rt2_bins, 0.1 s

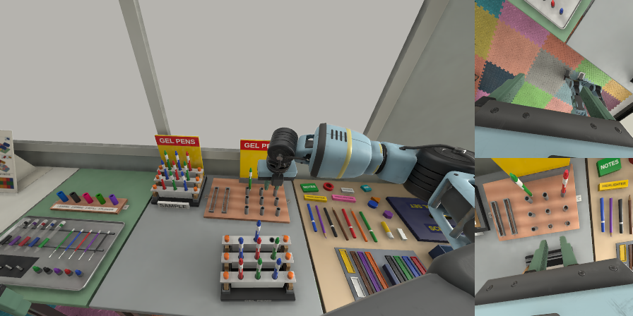R 522 -262 197, 25 -8 -97, -29 -96 0, 25. L 327 382 237, 1 0 -100, 0 -100 0, 110. Base. Head -16 36. Camera 120 -24 647, 78 -22 -59, -27 -96 0

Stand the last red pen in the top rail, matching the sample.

0 143 117 125 128 128 128 197 128 128 128 128 128 128 0 128 128 128 128 128
